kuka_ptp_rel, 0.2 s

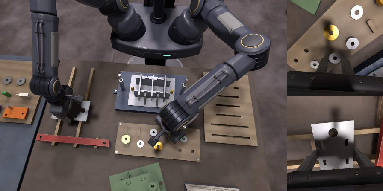R joints 8 37 -7 86 -19 54 -93, 517 -333 32, 0 0 -100, 100 0 0, 90. L joints 11 67 52 69 -67 81 1, 581 76 30, 0 0 -100, -71 -70 0, 29. Torso joints 484. Base. Camera 765 11 801, -40 -5 -91, -10 100 -2

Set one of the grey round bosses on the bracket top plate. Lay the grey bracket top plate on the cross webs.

R: PTP_REL {A1 -1.86, A2 -3.57, A3 0.37, A4 -0.86, A5 0.24, A6 4.91, A7 0.45}
R: GRIP(79.8)
L: PTP_REL {A1 0.37, A2 -1.12, A3 2.73, A4 -0.37, A5 -0.20, A6 3.01, A7 -5.91}
L: GRIP(0.0)
